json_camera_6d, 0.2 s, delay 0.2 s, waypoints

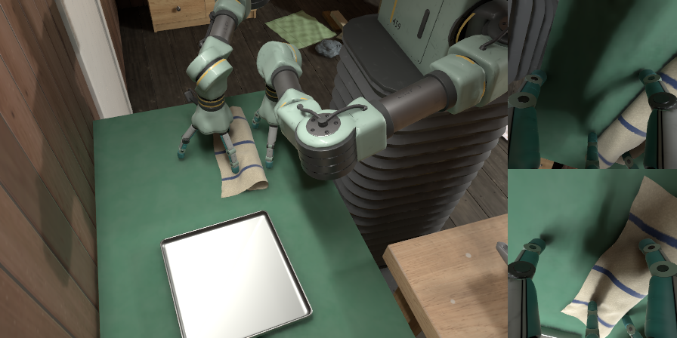R -99 -49 1008, -3 65 75, 98 -13 16, 142, tips 0 -82 146, 71 41 146, -70 41 147. L 61 -75 1032, 3 64 76, -29 74 -61, 142, tips 0 82 147, 70 -41 147, -71 -41 147. Base. Camera 753, 0 -65 -76
{"right": {"position": [-0.099, -0.049, 1.008], "rotation": [-0.202, -0.744, 0.637, 0.979, -0.131, 0.157], "gripper": 0.142, "thumb": [0.000, -0.082, 0.146], "index": [0.071, 0.041, 0.146], "middle": [-0.070, 0.041, 0.147]}, "left": {"position": [0.061, -0.075, 1.032], "rotation": [0.958, 0.199, -0.207, -0.285, 0.739, -0.611], "gripper": 0.142, "thumb": [0.000, 0.082, 0.147], "index": [0.070, -0.041, 0.147], "middle": [-0.071, -0.041, 0.147]}, "base": [0.000, 0.000, 0.000]}

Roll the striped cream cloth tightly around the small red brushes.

{"right": {"position": [-0.089, -0.050, 1.010], "rotation": [-0.202, -0.744, 0.637, 0.979, -0.131, 0.157], "gripper": 0.142, "thumb": [0.000, -0.082, 0.146], "index": [0.071, 0.040, 0.147], "middle": [-0.070, 0.040, 0.147]}, "left": {"position": [0.052, -0.072, 1.031], "rotation": [0.958, 0.199, -0.205, -0.284, 0.739, -0.611], "gripper": 0.142, "thumb": [0.000, 0.082, 0.147], "index": [0.070, -0.041, 0.147], "middle": [-0.071, -0.040, 0.147]}, "base": [0.000, 0.000, 0.000]}
